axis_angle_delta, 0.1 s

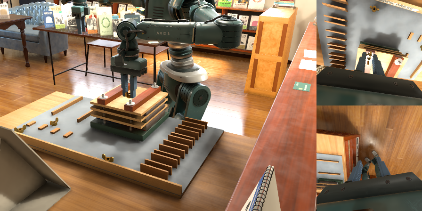R 389 -284 264, 0 0 -100, -51 -86 0, 42. L 381 400 189, 1 1 -100, 62 -78 0, 19. Base. Camera 705 1350 603, -37 -83 -42, -91 40 2

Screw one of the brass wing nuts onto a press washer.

right position: 0.0 0.0 0.0
left position: -0.9 -1.5 0.3; rotation: -0.70 0.71 0.08 0.5; gripper: 0.0
base: 0.0 0.0 0.0
